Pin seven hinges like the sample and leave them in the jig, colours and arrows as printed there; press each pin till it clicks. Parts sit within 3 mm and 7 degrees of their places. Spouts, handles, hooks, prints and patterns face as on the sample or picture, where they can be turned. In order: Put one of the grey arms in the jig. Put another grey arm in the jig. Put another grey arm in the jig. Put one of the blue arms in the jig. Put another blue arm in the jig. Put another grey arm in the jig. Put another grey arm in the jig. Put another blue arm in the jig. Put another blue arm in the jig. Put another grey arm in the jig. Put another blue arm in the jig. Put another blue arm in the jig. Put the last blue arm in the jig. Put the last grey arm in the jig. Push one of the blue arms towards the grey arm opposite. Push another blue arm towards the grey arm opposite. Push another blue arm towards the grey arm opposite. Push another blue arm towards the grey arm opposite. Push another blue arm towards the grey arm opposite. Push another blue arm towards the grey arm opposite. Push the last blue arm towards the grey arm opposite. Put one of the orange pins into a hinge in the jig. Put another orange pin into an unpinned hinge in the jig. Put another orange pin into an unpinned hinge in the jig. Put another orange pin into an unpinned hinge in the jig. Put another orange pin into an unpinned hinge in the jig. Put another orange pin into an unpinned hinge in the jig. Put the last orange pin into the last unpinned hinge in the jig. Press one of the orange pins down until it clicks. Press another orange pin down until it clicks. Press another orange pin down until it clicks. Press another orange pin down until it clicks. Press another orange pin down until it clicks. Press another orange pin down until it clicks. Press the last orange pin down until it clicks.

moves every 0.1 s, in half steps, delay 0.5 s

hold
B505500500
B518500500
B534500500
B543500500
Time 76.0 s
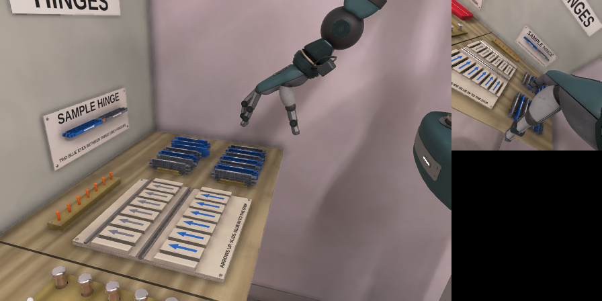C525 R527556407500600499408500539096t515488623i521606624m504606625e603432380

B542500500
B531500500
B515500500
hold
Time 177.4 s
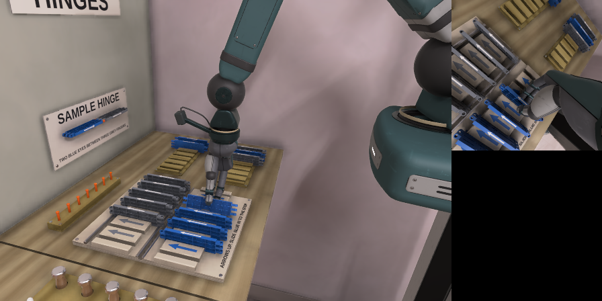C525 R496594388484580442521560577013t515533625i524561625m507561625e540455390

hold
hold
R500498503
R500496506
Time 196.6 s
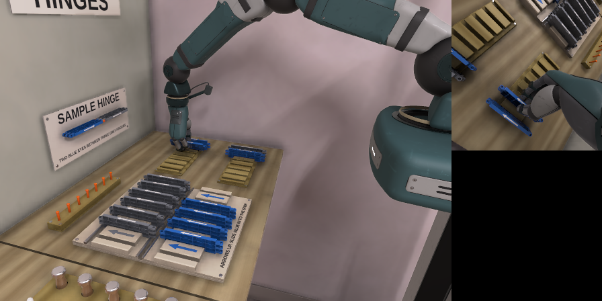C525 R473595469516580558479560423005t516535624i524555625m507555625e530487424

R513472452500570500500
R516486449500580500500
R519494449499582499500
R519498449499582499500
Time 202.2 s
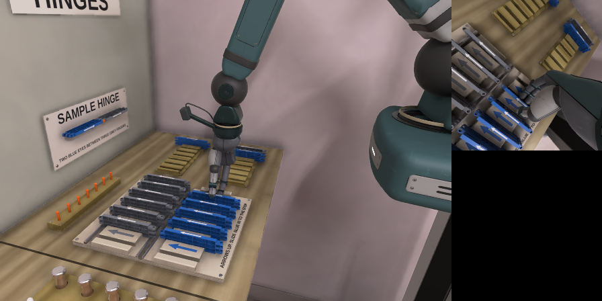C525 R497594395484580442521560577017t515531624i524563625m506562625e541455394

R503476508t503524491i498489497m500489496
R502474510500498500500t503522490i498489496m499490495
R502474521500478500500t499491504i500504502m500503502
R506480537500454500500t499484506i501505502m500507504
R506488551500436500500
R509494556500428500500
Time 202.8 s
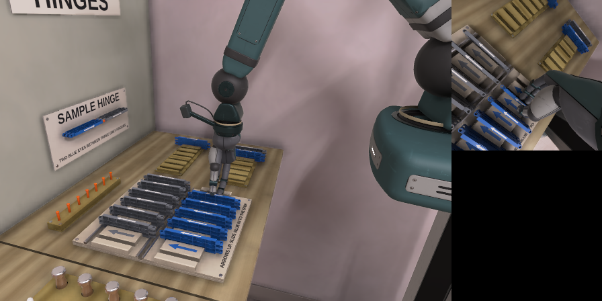C525 R498592395484580442521560577008t515538622i523560624m506560624e542454394

R509498556500424500500
R511500555500422500500
R509500554500420500500
R511500552500420500500
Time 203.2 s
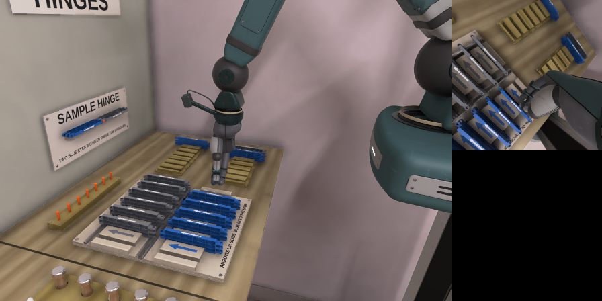C525 R499587400493580440508560579003t516540622i523559625m506558624e546451396

R511500549500420500500
R511500549500422500500
R512500548500422500500
R513500546500422500500
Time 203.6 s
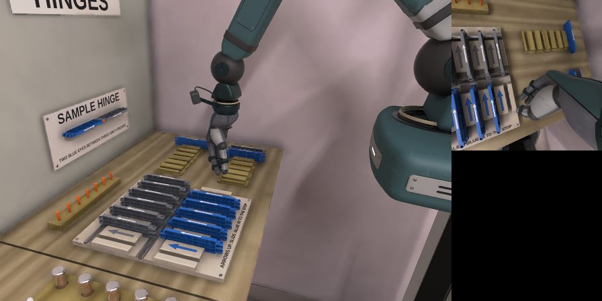C525 R502586412525580445466560572013t515533625i524561625m506561625e546452403

R513500546500420500500
R515500545500420500500
R515500545500422500500
R518500545500422500500
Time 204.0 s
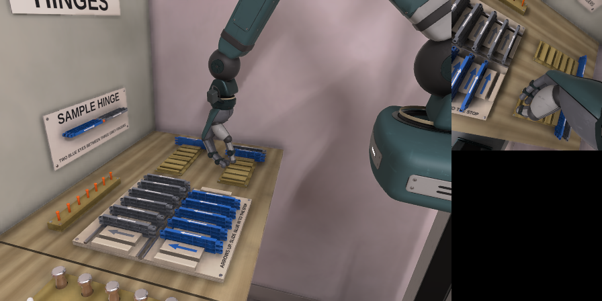C525 R505586423551580468432560542013t515533625i524561625m506561625e546455408

R519500546500422500500
R519500546500420500500
R520500548500420500500
R522500549500422500500
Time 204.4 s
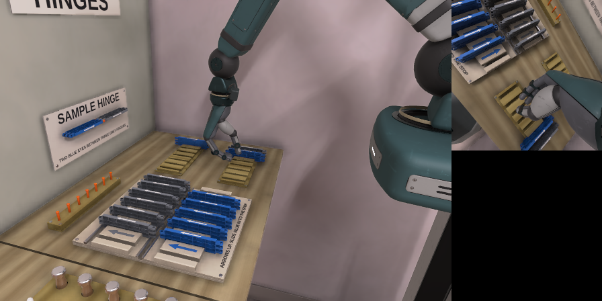C525 R509586435560580501420560498013t515533625i524561625m506561625e546456412

R520504548500426500500
R518506545500432500500
R513512535500450500500
R509514523500466500500
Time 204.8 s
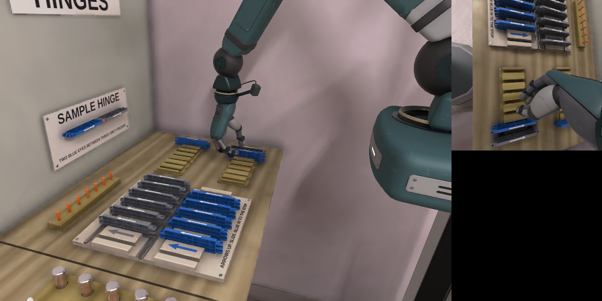C525 R512586446550580534434560455013t515533625i524561625m506561625e548456415

R504510513500482500500
R503504506500492500500
R501502501
hold
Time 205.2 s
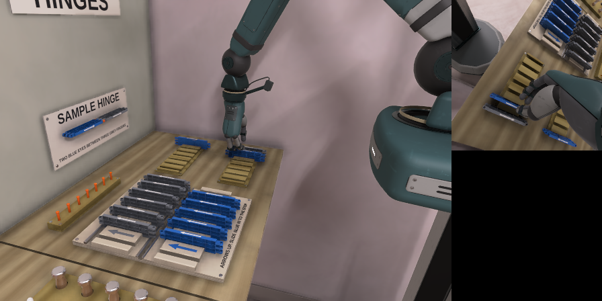C525 R515587456525580555466560428013t515533625i524561625m506561625e550456419

hold
hold
R507510496
R514522494
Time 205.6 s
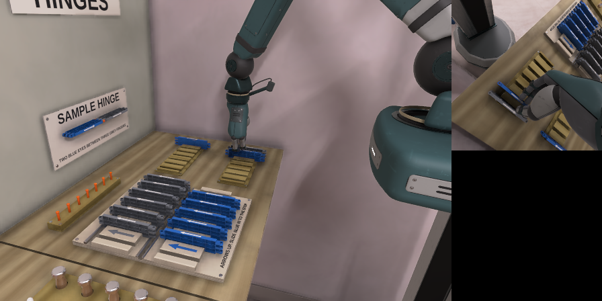C525 R516589460516580558479560423013t515533625i524561625m506561625e550458421

R513526496
R507522498
R503518500
R501516501
R500512500
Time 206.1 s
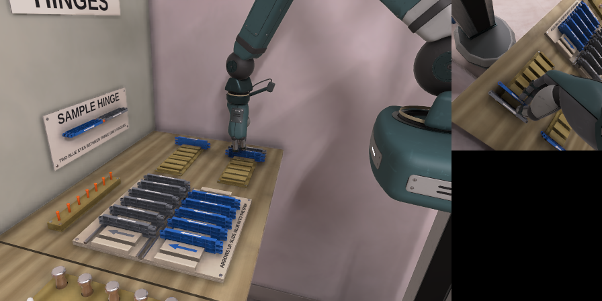C525 R517590460516580558479560423013t515533625i524561625m506561625e550458421

R499506496
R498502490
R497502489m501501500
R498502490
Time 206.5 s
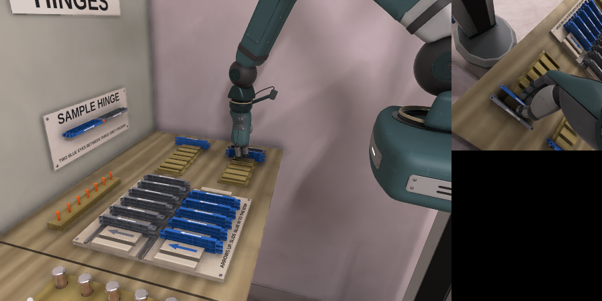C525 R519595459516580558479560423013t515533625i524561625m506561625e549460423

Rm501503501
Rm500505502
hold
Rt500505500i500497501m500499502
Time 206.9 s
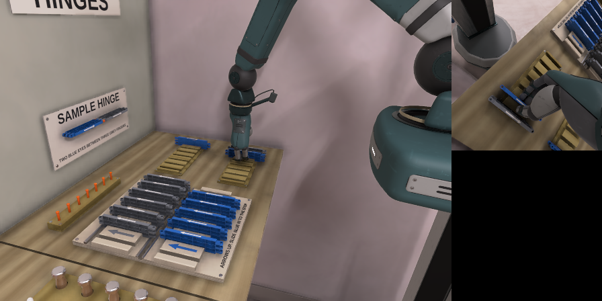C525 R519596458516580558479560423013t515533625i524561625m506560625e548461423

R500504503t500506500i500496500m500498501
Rt500506500i500495500m500496501
R500504506t500500499i500494500m500495500
Ri500495500m500501500
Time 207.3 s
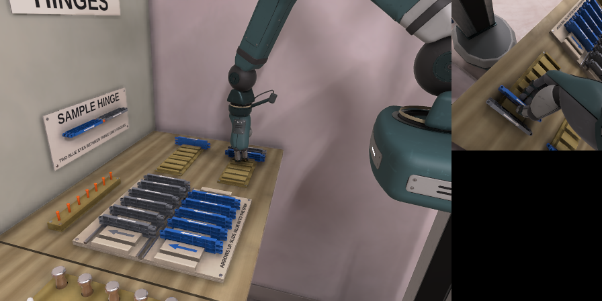C525 R518596457516580558479560423012t515533625i524560625m506558624e548461422

Rt500507498i500499499m500499499
Rt500512498m500498499
hold
Rt501508498i499498499m500497499
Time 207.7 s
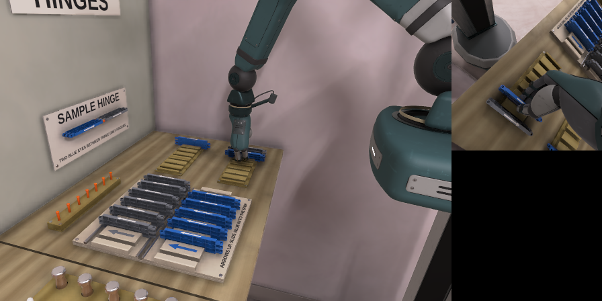C525 R518597457516580558479560423006t515536625i524557625m506556625e548461422

hold
R501502501
hold
R501498499
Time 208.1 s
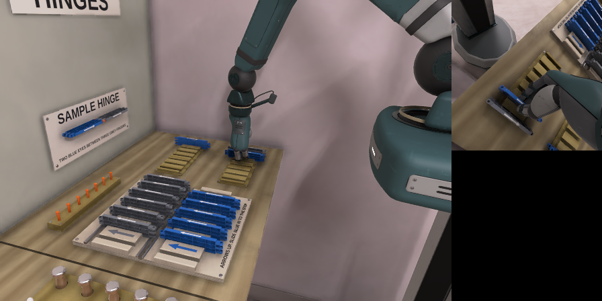C525 R518597458516580558479560423005t515536625i524556626m506556626e547461423

R500494497
R497490494
R498486493
R498478493m499496497
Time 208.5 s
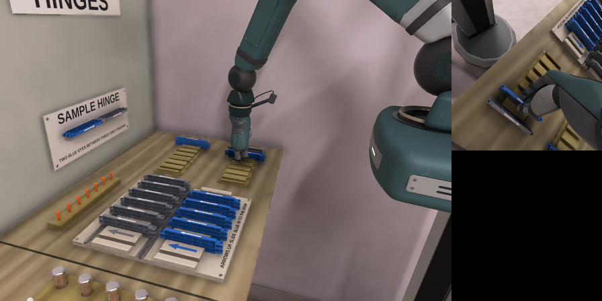C525 R518597458516580558479560423004t515537625i524556625m507556626e547461423

R498472493
R496460487
R493448476
R484454448
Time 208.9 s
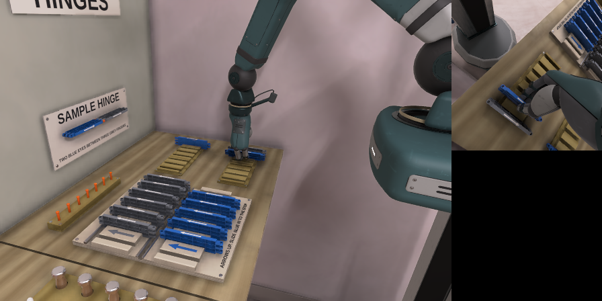C525 R518596457516580558479560423004t515537625i524556625m507556626e548461422

R475470420
R470486401500498500500
R470494399
R470500399500496500500
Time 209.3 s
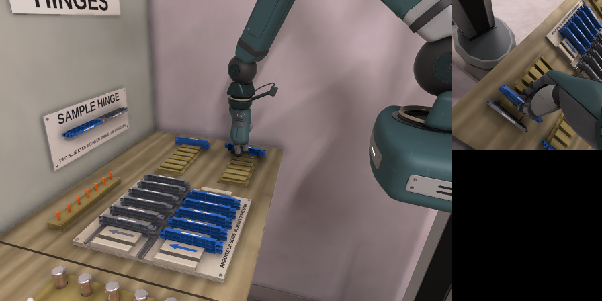C525 R518590455516580558479560423004t516537625i524556625m506556625e550456419

R469502397
R469502397500496500500
R469500397
R469500397500496500500
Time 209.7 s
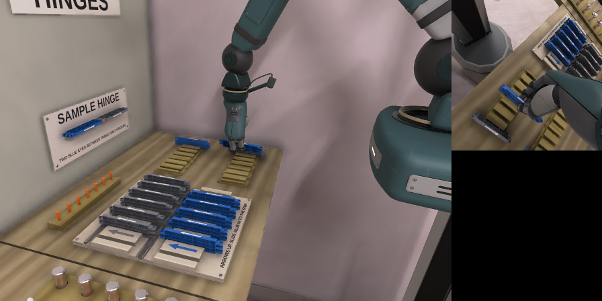C525 R513583440516580558479560423004t516537625i524556625m506556625e551450408

R469500397
R469502397500498500500
R469502397500498500500
R469500397
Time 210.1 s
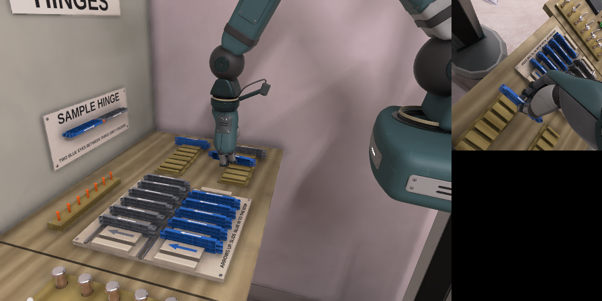C525 R506583418514580559481560423004t516537625i524556625m506556625e548450397

R469500397
R469500397
R467502399500502500500
R466502397
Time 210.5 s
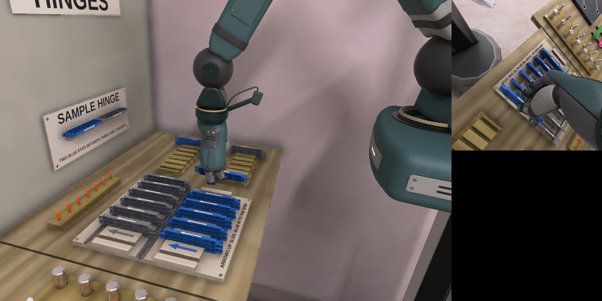C525 R500583397513580559482560422004t516537625i524556625m506556625e544450386

R469502397500504500500
R470504399500506500500
R470510404499506501500
R476524430499504501500
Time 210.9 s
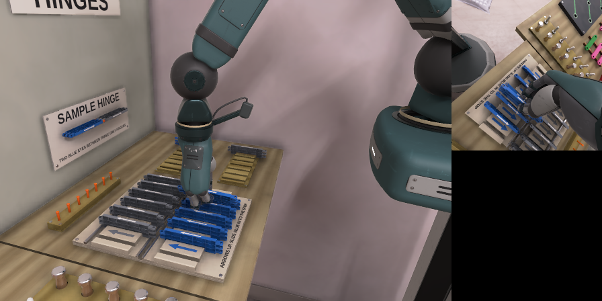C525 R493583375513580559483560422004t516537625i524556625m506556625e541453374

R487534459500504500500
R493526482
R498512493
R500504497t500505498i499496498m500497499
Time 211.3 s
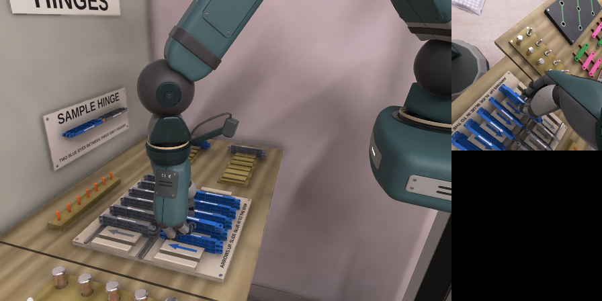C525 R486583353515580559481560423004t516537625i524556625m506556625e538459363

hold
R499500501499500501500
hold
hold
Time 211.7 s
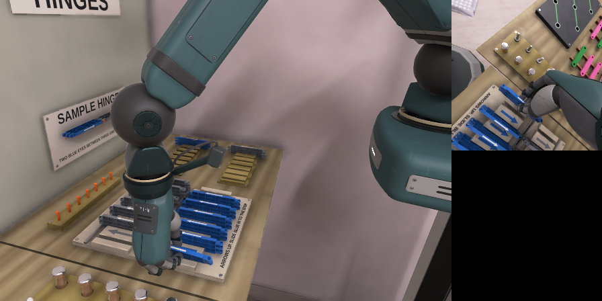C525 R483588342517580558479561423004t516537625i524556625m506556625e534466357

hold
R504510513500498500500
R509518525500496500500
R509518525500496500500
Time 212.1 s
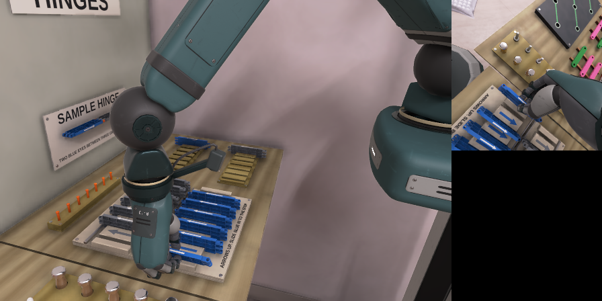C525 R482589342516580558479560423004t515537624i523556625m506556625e534466357

R506514517
R502510507
R500508503
hold
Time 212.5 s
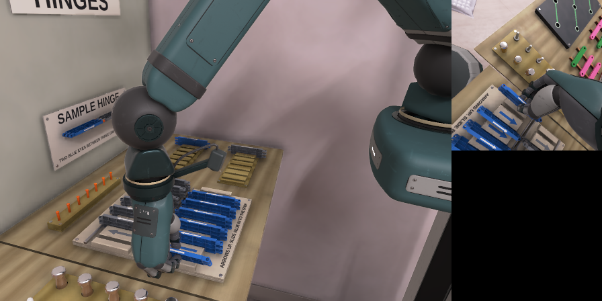C525 R483590343516580558479560423004t515537624i523556625m506556625e534466357

R501500501
hold
hold
Rt500504499i500498500
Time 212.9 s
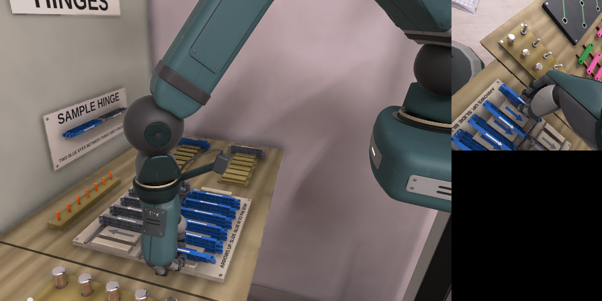C525 R484593347515580558480560423004t515537624i523556625m506556625e533467359

R500500503t500501500i500499500m500499500
R502500507t500499500i500501500m500501500
R502500507500502500500t500497500i500503500m500503500
R502500507t500495500i500505500m500505500
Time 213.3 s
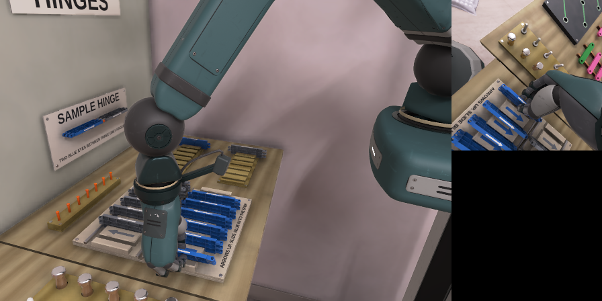C525 R484593347515580558480560423004t515537624i523556625m506556625e533467359

R503500508500502500500
R503500508500502500500m500504500
R503500508
R502500507i500501500
